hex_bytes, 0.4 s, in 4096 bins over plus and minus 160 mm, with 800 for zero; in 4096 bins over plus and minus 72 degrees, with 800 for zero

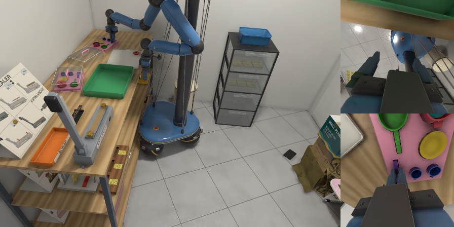R -464 850 1982, 0 100 0, -94 0 35, 9. L -120 838 1400, 0 100 0, 10 0 100, 94. Base. Camera 890, 4 65 76, 100 -6 0

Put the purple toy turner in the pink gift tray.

8017FF848800800800BEA800800800800800800000800800800
